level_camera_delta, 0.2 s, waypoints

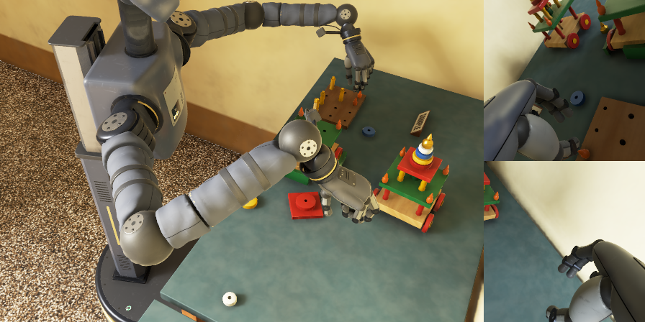R 206 773 616, 0 100 0, 99 0 -15, 48, tips 15 16 124, 23 78 125, 6 79 125, -10 40 66, -21 39 59. L 371 984 1321, 5 100 -8, -38 9 92, 28, tips 15 -26 124, 23 -68 125, 7 -68 125, -10 -41 66, -22 -39 60. Base. Camera 1101, 0 71 70, 100 0 0

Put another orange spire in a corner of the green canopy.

R500500500500500500501t500500500i500500500m500499500r500501500l501500500 L519533518501500502500t500500500i500500500m500500500r500500500l500500500 B500500500
